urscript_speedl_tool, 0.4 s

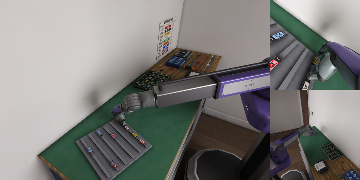R -81 640 641, 4 100 3, -66 0 75, 13, tips 17 25 104, 17 71 105, 6 36 87, -8 31 78, -18 32 70. Base. Camera 654, 1 55 83, 100 -2 0

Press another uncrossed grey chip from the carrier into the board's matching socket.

speedl(in_tool([-0.003, 0.002, -0.025, 0.00, 0.00, 0.00]), a=5)
rq_move(255)
set_thumb([0.003, 0.011, 0.000])
set_index([0.003, -0.012, -0.003])
set_middle([0.000, -0.005, -0.016])
set_ring([0.000, -0.003, -0.014])
set_little([0.003, -0.004, -0.011])
set_base([0.000, 0.000, 0.000])
